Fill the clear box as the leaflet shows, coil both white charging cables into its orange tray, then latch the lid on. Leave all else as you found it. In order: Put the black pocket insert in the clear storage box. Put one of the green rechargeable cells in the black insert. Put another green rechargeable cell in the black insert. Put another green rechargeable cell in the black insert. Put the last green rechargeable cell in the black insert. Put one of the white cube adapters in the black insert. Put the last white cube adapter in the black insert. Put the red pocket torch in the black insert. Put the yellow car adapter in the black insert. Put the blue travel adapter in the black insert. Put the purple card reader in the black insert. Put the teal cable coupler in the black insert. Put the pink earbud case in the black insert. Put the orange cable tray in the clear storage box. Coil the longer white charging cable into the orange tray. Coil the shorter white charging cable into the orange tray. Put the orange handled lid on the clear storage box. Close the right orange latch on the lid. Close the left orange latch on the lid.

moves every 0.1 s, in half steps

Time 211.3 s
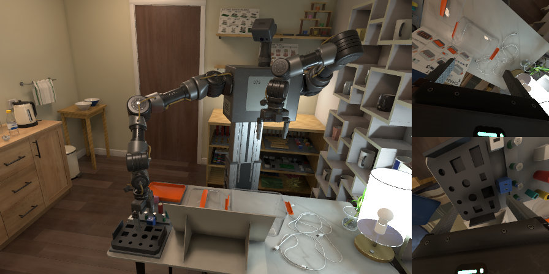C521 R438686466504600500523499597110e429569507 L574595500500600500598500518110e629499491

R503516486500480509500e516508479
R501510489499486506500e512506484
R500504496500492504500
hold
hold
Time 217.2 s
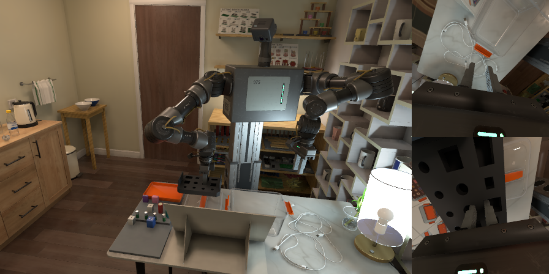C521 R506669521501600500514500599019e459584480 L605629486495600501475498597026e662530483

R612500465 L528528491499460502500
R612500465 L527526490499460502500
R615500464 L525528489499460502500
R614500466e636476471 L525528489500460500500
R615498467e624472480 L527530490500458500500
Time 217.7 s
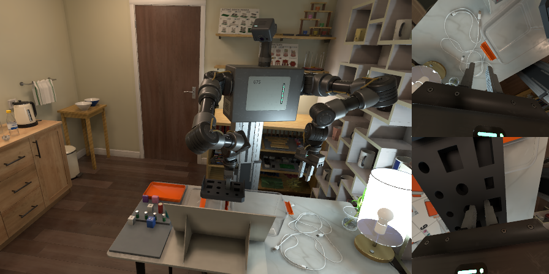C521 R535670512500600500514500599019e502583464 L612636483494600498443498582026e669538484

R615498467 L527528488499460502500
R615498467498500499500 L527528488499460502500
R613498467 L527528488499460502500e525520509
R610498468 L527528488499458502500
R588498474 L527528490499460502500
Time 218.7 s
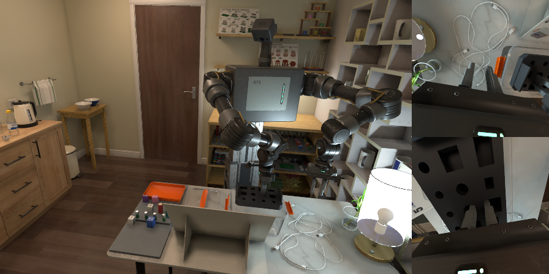C521 R573669501500600500513500599019e531578464 L626651477495600493403497523026e681551489

L521520491500468500500
L516516493500478500500
L509508496498488499500
hold
hold
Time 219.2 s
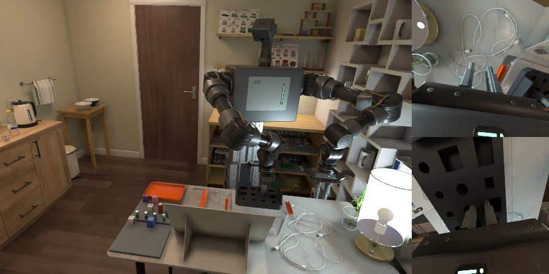C521 R573669501500600500513500599019e531578464 L629655475496600491400497505026e683554490

hold
hold
R501526503
R501554503e499532513
R500580504502500501500
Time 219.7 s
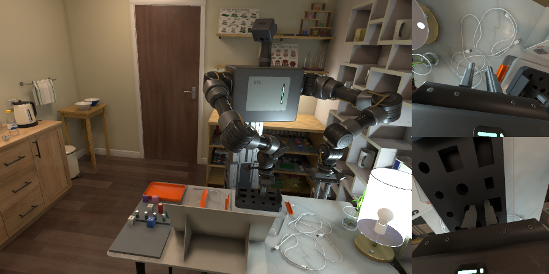C521 R573675501500600500513500599019e531581465 L629654475497600491400497505026e683554490

R499588502
R499596502
R500592500
R500576500
R500552500e502528517
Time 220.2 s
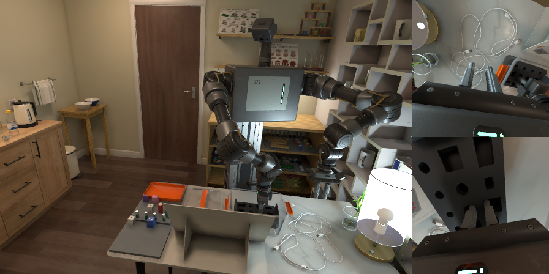C521 R573697501500600501513499599019e529596472 L629654475497600491400497505026e683554490

R500532500e505516512
R499522502e504510509
R500518500
R498518499
R500516500
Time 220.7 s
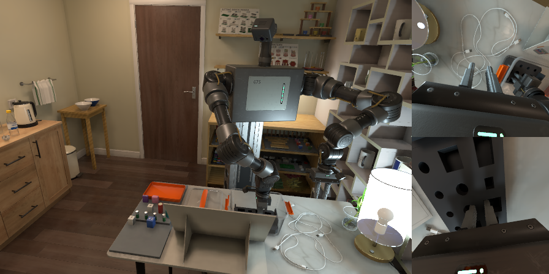C521 R573704501500600501513499599019e529599475 L629654475497600491400497505026e683554490

R500514500
R499510502
hold
R500502500
hold
hold
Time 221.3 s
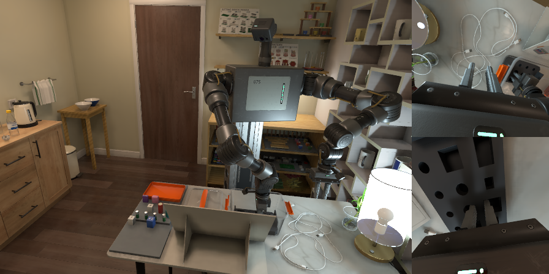C521 R573706501500600500513500599019e529600476 L629654476497600491400497505026e683554490

R500500500
hold
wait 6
R500498500500500500510
R500500500
hold
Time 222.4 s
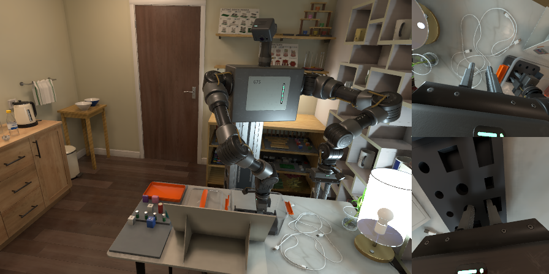C521 R573706501500600500513500599029e529600476 L629654475497600491400497505026e683554490

hold
hold
R500484500
R500460500
R498428499
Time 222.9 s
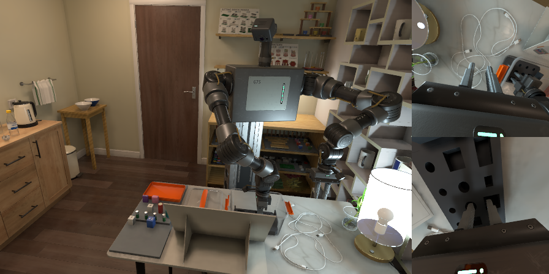C521 R573701501500600500513500599029e529599474 L629654475497600491400497505026e683554490

R493404501500498500500e497444464
R479392497500492500500e491432458
R461394496500486500500e478428458
R434412495501480503500
R411432491501474503500
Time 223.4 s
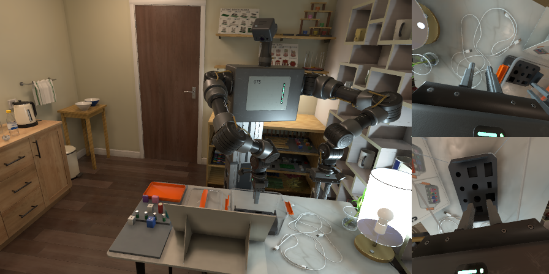C521 R564676500500600500502500600029e524583464 L629654475496600491400497505026e683553490

R393456490502468501500
R382478489500464500500
R378492488500462500500e376478496
R382498489502464501500
R384500489502464501500
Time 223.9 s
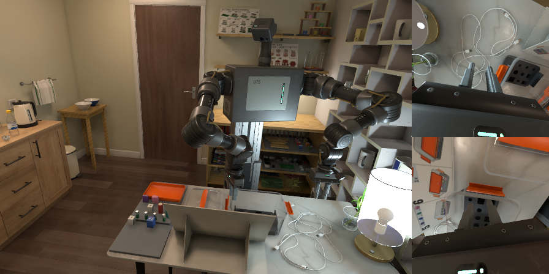C521 R534672497500600500471500596029e495575462 L629654475497600491400497505026e683554490

R384500489500464500500e346492541
R381500490500462500500e338492558
R380500489500462500500
R382500489500462500500
R385500488500462500500 L500500500
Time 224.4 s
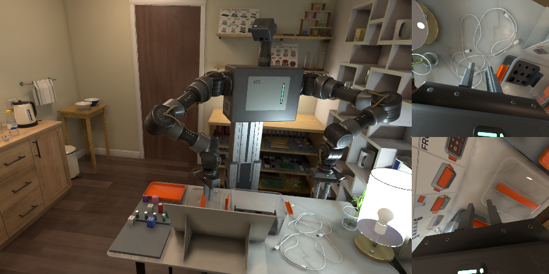C521 R504672494500600500442500581029e457571476 L629654475497600491400497505026e683554490

R385500488500462500500
R384500489500464500500
R382498489498464499500
R382500489498462499500
R385506488500462500500
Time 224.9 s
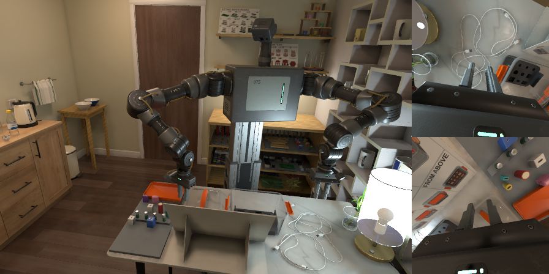C521 R475672492500600500419500559029e431562500 L629655475497600491400497505026e683554490

R385514488500462500500
R400538489500468500500
R419568493500474500500
R450578495499484502500
R477566496497492501500
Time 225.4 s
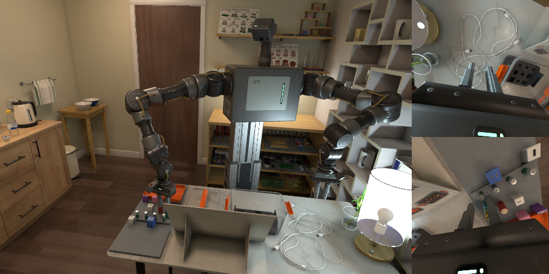C521 R454686490500600500408500540029e426562509 L629654475497600491400497505026e683554490

R495542497
R499520502e504518500
R501506503500500500500e499508506
Re499506506
hold
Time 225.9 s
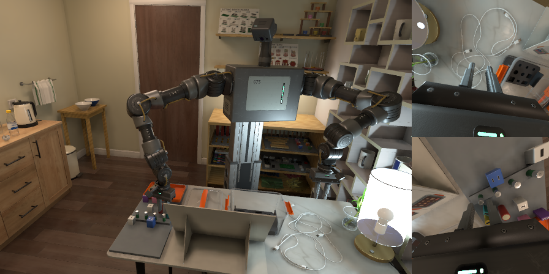C521 R454690490500600500408500539029e427566508 L629654476497600491400497505026e683554490

hold
R500502500
R502512504
R505526507
R503532506
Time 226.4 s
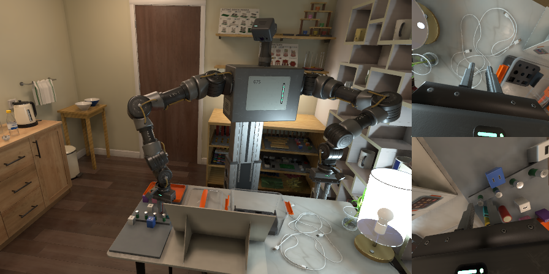C521 R455693491500600500408500539029e428568508 L629655476497600491400497505026e683554490

R502530504
R500520500
hold
R500502500
hold
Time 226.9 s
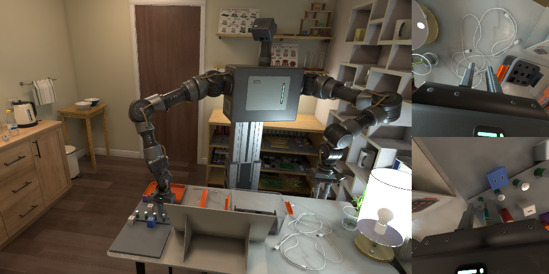C521 R455697491500600500408500539029e430571506 L629655475497600491400497505026e683554490

hold
hold
R500500500500500500471
hold
hold
hold
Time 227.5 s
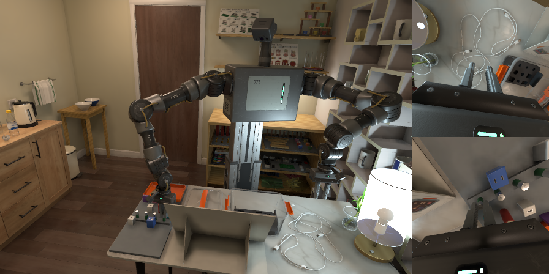C521 R455697491500600500408500539013e430571506 L629655475497600491400497505026e683554490

hold
hold
R503486499
R504462500
R513436501
R530416503500498500500
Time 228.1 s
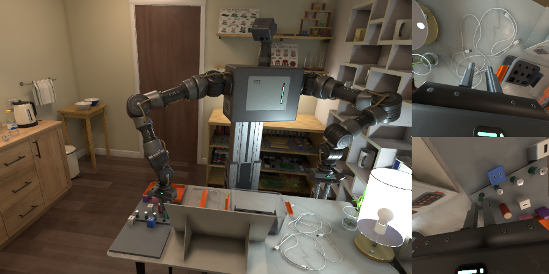C521 R456688491500600500408500539013e427567509 L629655475497600491400497505026e683554490

R553414505500496500500
R576422504500494500500
R594442505502494501500e518494460
R604456504502494501500
R608466504503494499500
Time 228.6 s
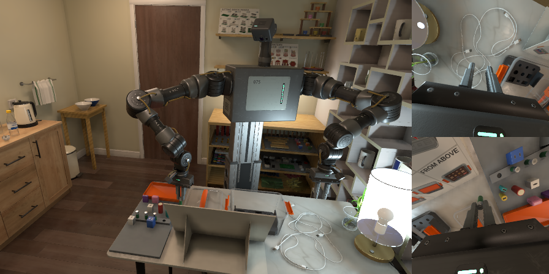C521 R478672492500600499406500535013e429562504 L629655475497600491400497505026e683554490

R610470505503494499500
R610470505500494500500
R611472503500492500500e596520400
R611478503500492500500
R611480499502494501500
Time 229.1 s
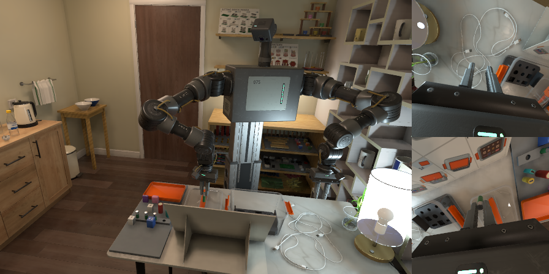C521 R505665492500600500404500529013e449568482 L629655475497600491400497505026e683554490

R612482497502494501500
R611486494500494500500
R613490495500494500500
R614494493500494500500e638500447
R613496491500494500500e646480454
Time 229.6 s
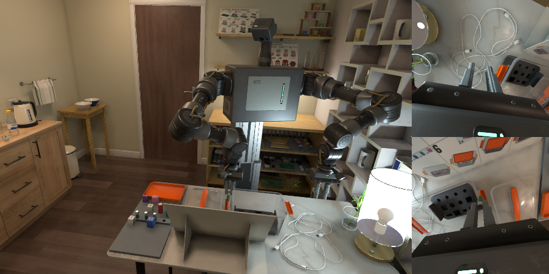C521 R534662491500600500403500524013e482571463 L629654475497600491400497505026e683554490

R612498490500492500500e636480467
R613500488500492500500e621492481
R613500488500494500500e612500492
R610506489497494498500e605508502
R610518489495494497500e598518510
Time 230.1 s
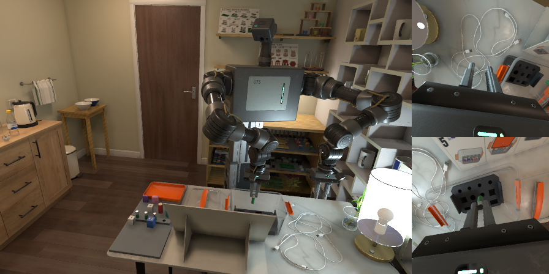C521 R562663488500600499402500518013e513569459 L629655475497600491400497505026e683554490

R600540490491494495500e587530517
R589562489486494492500
R568580490483494490500e541570533
R544594491479496488500
R523590492479498488500
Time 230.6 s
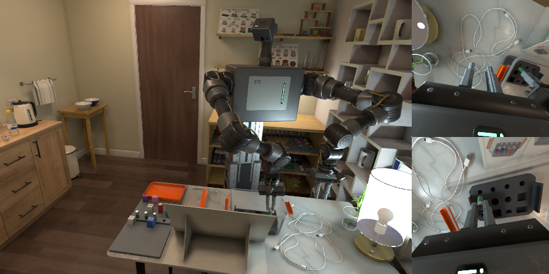C521 R581682485506599487401508513013e529582465 L629655475496600491400497505026e683554490

R507574495483498490500
R500546496488498493500
R497524498
hold
hold
hold
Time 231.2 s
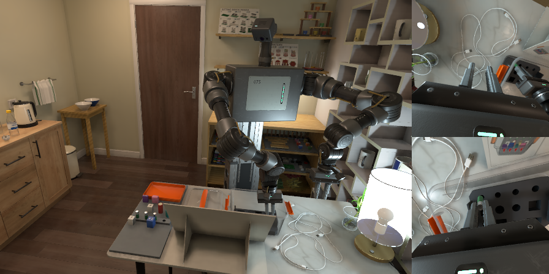C521 R581690484510597480401513511013e528591469 L629655475497600491400497505026e683554490

hold
R500500500
R502504501
R501510503
R501512503
R499512502
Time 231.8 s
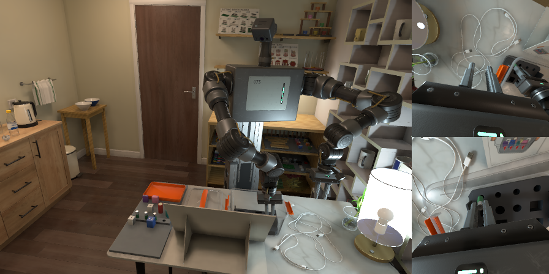C521 R582692484510597480401513511013e528592470 L629655475497600491400497505026e683554490

R500512500
R499510502
R501506503
R498502503
R498500503
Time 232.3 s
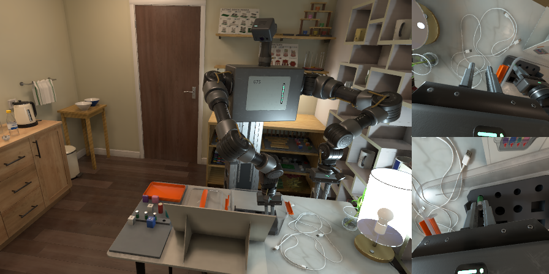C521 R581694485510597480401513511013e528593471 L629655475497600491400497505026e683554490

R498500503502500501500
R500500500510500503500
R502500497516500504500
R502502492519500506500
R502502492517500507500
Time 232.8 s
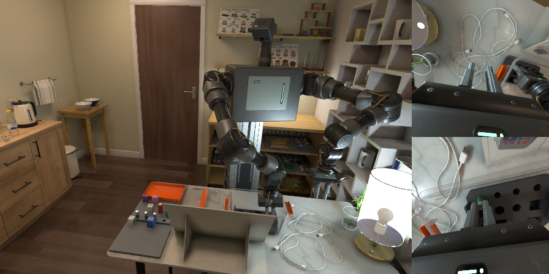C521 R582694484507599490401508512013e528592470 L629655475497600491400497505026e683554490

R503502495515500506500
R502504497513500505500
R502508497510500503500
R500510496506500501500
R501512498
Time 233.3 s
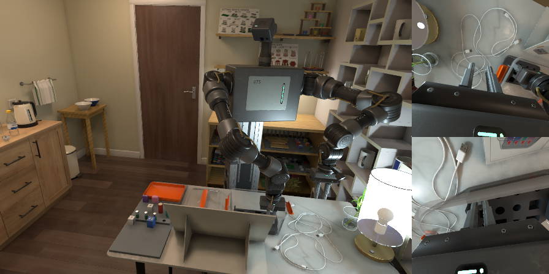C521 R582696483504600499401504513013e530592470 L629655475497600491400497505026e683554490

R500512500
R500510500
R500510500
hold
hold
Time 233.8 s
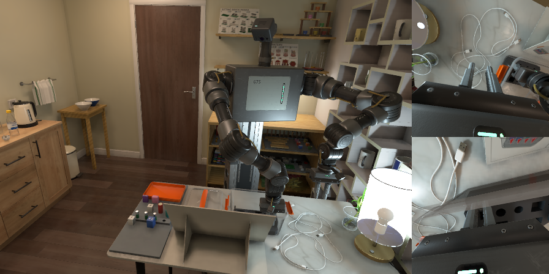C521 R582698483504600499401504513013e531593471 L629655475497600491400497505026e683554490

hold
R500502500502500501510
R500502500502500501506
hold
hold
hold
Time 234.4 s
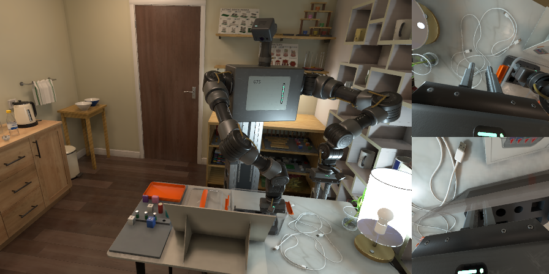C521 R582698483503600500401503513013e531593471 L629655475497600491400497505026e683554490

hold
hold
hold
R499486502
R497462501499500502500
